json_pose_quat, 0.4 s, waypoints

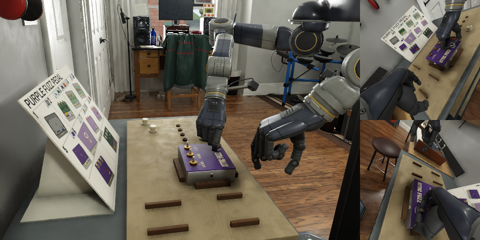R 441 -12 59, -1 -3 -100, 40 92 -3, 10, tips 18 30 106, 18 64 107, 6 45 63, -10 43 56, -22 42 51. L 397 225 131, 2 -1 -100, -91 42 -2, 28, tips 15 -17 124, 15 -76 125, 6 -43 74, -10 -40 66, -21 -39 59. Base. Camera 669 680 405, -17 -93 -34, -99 17 1
{"right": {"position": [0.441, -0.012, 0.059], "rotation": [0.001, -0.205, -0.979, 0.016], "gripper": 0.010, "thumb": [0.018, 0.030, 0.106], "index": [0.018, 0.064, 0.107], "middle": [0.006, 0.045, 0.063], "ring": [-0.010, 0.043, 0.056], "little": [-0.022, 0.042, 0.051]}, "left": {"position": [0.397, 0.225, 0.131], "rotation": [0.005, -0.541, 0.841, -0.010], "gripper": 0.028, "thumb": [0.015, -0.017, 0.124], "index": [0.015, -0.076, 0.125], "middle": [0.006, -0.043, 0.074], "ring": [-0.010, -0.040, 0.066], "little": [-0.021, -0.039, 0.059]}, "base": [0.000, 0.000, 0.000]}

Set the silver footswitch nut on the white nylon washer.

{"right": {"position": [0.440, -0.012, 0.058], "rotation": [0.007, -0.450, -0.893, 0.014], "gripper": 0.000, "thumb": [0.018, 0.036, 0.103], "index": [0.019, 0.057, 0.105], "ring": [-0.011, 0.042, 0.056], "little": [-0.021, 0.041, 0.052]}, "left": {"position": [0.397, 0.226, 0.131], "gripper": 0.027, "thumb": [0.015, -0.018, 0.124], "middle": [0.006, -0.043, 0.075]}}
